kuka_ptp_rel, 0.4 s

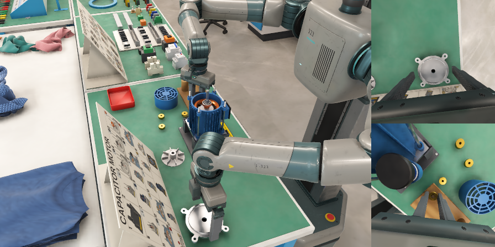R joints 87 39 -93 119 86 -87 43, 516 -157 850, 0 0 -100, 61 -79 0, 29. L joints 100 45 -111 87 98 -76 40, 672 334 862, 0 0 -100, 0 100 0, 123. Torso joints 636. Base. Camera 878 769 1621, -24 -71 -66, -95 32 0

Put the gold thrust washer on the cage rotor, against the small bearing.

R: PTP_REL {A1 3.69, A2 -0.21, A3 2.53, A4 0.35, A5 4.85, A6 -2.83, A7 0.36}
R: GRIP(26.0)
L: PTP_REL {A1 -0.65, A2 0.02, A3 0.10, A4 -0.08, A5 -0.44, A6 0.41, A7 0.03}
